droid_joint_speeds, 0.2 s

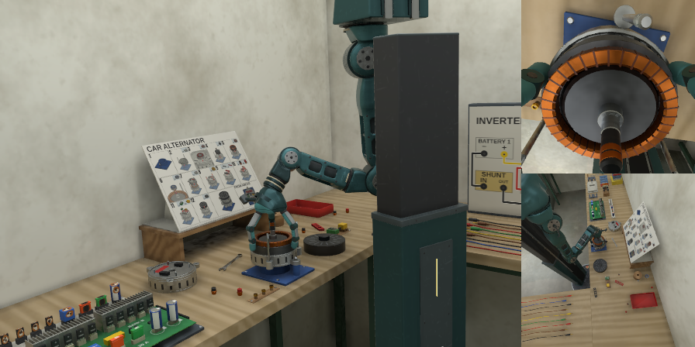R joints -60 -11 125 19 -78 152, 190 265 94, 0 0 -100, 0 -100 0, 117, tips 0 -66 153, 59 34 153, -58 33 153. Torso joints 810. Base. Camera -1051 967 552, 86 -47 -18, -49 -87 -6

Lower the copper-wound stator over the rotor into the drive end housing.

[0.01, -0.02, -0.05, 0.01, 0.06, -0.03, 0.30, 0.000, -0.118, 0.034, 0.140, 0.080, 0.085, -0.135, 0.077, 0.085, 0.000, 0.000, 0.000, 0.00]
